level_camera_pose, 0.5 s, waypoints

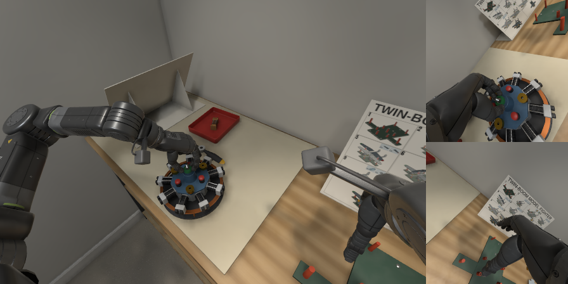R 216 324 137, 0 100 0, 67 0 74, 96, tips 15 -12 123, 21 106 124, 4 106 125, -13 107 122, -28 104 102. L -110 432 362, 1 100 0, -93 0 -38, 17, tips 15 -30 124, 24 -63 125, 6 -61 125, -10 -43 56, -22 -42 51. Base. Camera 1398, -5 68 73, 100 8 0
R554581284500600500567500574096t500500500i500500500m500500500r500500500l500500500 L473608341501600500407500462017t500500500i500500500m500500500r500500500l500500500 B500500500

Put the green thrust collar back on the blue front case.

L473609341500600500407500462003t501487496i499507498m500506498
